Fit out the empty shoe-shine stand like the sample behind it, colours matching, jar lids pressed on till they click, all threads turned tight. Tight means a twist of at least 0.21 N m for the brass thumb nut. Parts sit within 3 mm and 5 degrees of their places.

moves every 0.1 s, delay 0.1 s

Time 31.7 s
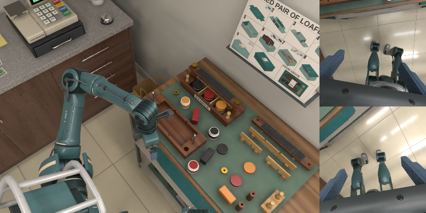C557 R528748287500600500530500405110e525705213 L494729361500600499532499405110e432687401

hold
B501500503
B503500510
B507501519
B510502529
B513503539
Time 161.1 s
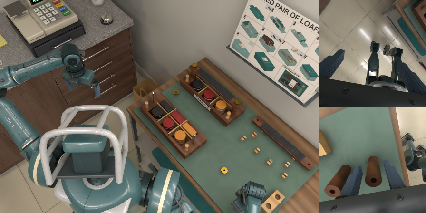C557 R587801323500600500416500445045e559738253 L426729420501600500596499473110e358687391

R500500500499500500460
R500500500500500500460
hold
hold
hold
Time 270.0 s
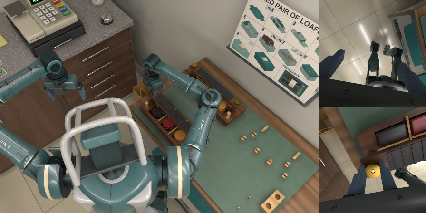C557 R494776453500600500542500409027e553728408 L410729412501600500600499502110e354687365

R498500501500555501500
R498500502500555501500
R498500502500556501500
R498500503501553501500
R498500503501540500500
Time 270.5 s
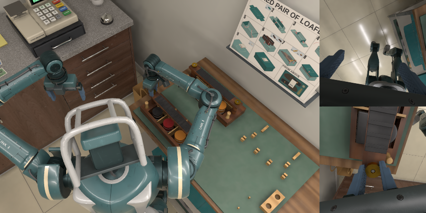C557 R494776453500600500443500418027e554727407 L410729412501600500600499502110e354687365

R498500503501526500500
R498500504501520501500
R498500504501519501500
R498500504501518500500
R499500504501521500500
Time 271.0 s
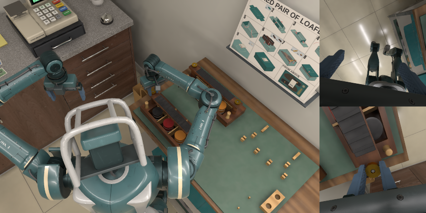C557 R494776453500600499411499454027e554727407 L410729412501600500600499502110e354687365

R499500504501534500500
R499500504501547500500
R499500504501554500500
R499500504501556500500
R500500504501555500500e501495499
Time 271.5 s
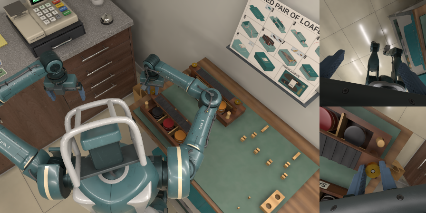C557 R493776452499600499404500529027e553727407 L410729412501600500600499502110e354687365

R500500504501555500500
R501500504501556500500
R501500504501556500500
R501500503500555499500
R501500503500548499511
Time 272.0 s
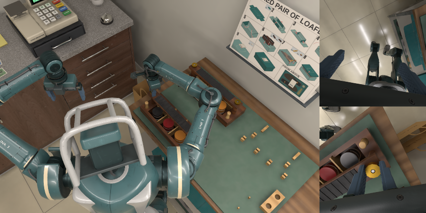C557 R493777453499600500488500599027e553725407 L410729412501600500600499502110e353687365

R502500502501509500500
R502500502501467500500
R500500500500448500500
R499500500500445499500
R500501500500445499500
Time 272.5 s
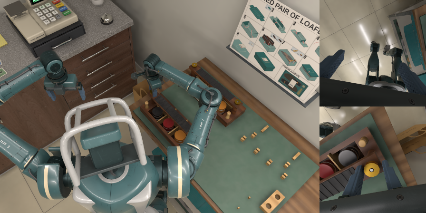C557 R493776454499600500444499583038e553726407 L410729412501600500600499502110e353687365

R500501500500445500500
R500500500500445500500
R500499500500445500500
R500500500500445500500e501498499
R500500500500445500500
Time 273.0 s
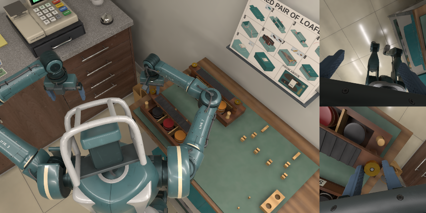C557 R493777454499600500400499493038e553727408 L410729412501600500600499502110e353687365

R500500500500444500500
R500500500501444500500
R500500500501445500500
R500500500500445500500
R500500500500445500500
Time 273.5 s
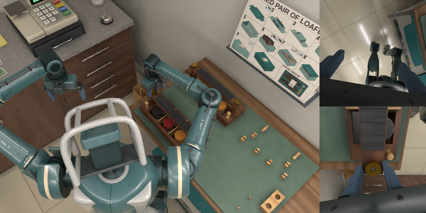C557 R494777453499600500447500415038e553727408 L410729412501600500600499502110e354687365

R500500500500445500500
R500500500500445500500
R500500500500445500500
R500500500500445499500
R500500500500445499500
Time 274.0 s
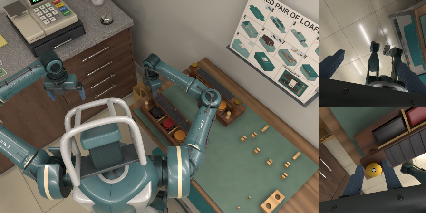C557 R494777454499600500556500417038e553728408 L410729412501600500600499502110e354687365

R500500500500445500500
R500500500500445500462
R500500500500445500500
R500500500500448500500e500497500
R499500500500468500500
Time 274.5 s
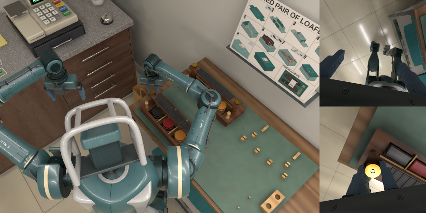C557 R494777453500600500600500495029e553729408 L410729412501600500600499502110e354687365

R500500500500489500500
hold
hold
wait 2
R500500500500521500500
R500500500500543500500
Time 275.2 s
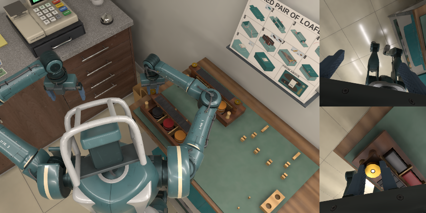C557 R494777453500600500599500515029e553728408 L410729412501600500600499502110e353687365

R500500500500551500500
R499500500500551500500
R499500501500551500500
R499500501500551500500
R499500501500551500500
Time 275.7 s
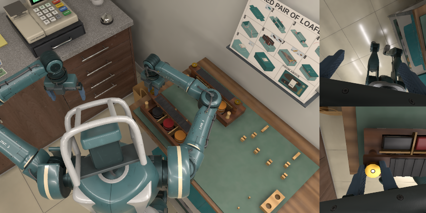C557 R494777453500600500573500432029e553728408 L410729412501600500600499502110e353687365

R499500501500551500500
R498500501500551500500
R498500502501550501500
R498500502501551501500e500497500
R498500502501551500500
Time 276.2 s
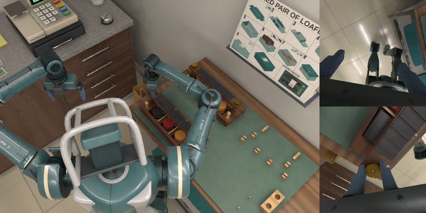C557 R494777453500600500477500403028e554728408 L410729412501600500600499502110e353687365

R500500501500496500500
hold
R501500500500489500500
hold
hold
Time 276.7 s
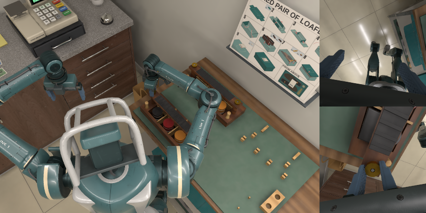C557 R494777453500600500471499404027e553728408 L410729412501600500600499502110e353687365

R501500500500506500500
R501500500500512500500
R500500500500500500500
hold
hold
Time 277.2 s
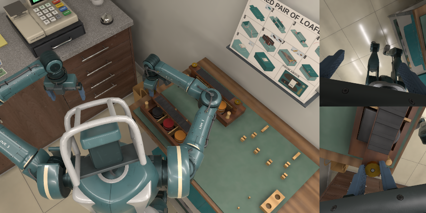C557 R494777453500600500467499406027e554728408 L410729412501600500600499502110e353687365

hold
hold
R500500500500499500517
hold
hold
hold
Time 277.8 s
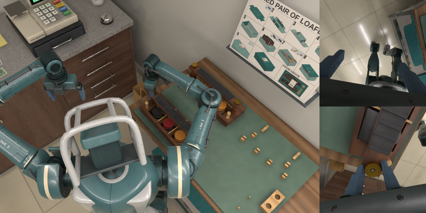C557 R494777453500600500469499405039e553728408 L410729412501600500600499502110e353687365

hold
R500492499
R500479499500500500536
R499468494
R498463486
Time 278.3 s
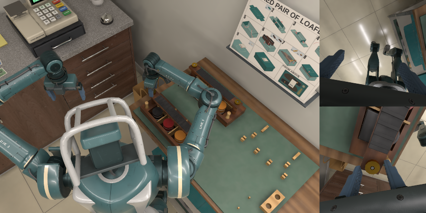C557 R494772453500600500469500405050e553726407 L410729412501600500600499502110e353687365

R497462478
R497464474e507481493
R497469475e506476492
R497476479e503478493
R498485487
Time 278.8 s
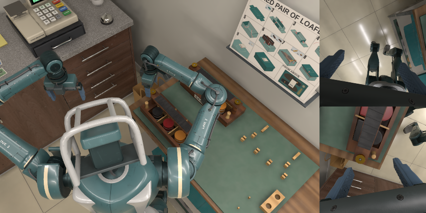C557 R492752440500600500469500405080e556713404 L410729412501600500600499502110e353687365

R500494495
R500499499
hold
hold
hold
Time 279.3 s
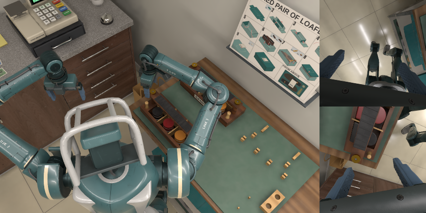C557 R492749438500600500469500405080e556712403 L410729412501600500600499502110e353687365

hold
hold
hold
hold
hold
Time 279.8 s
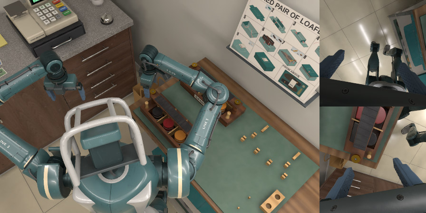C557 R492749438500600500469500405080e556712403 L410729412501600500600499502110e353687365

done
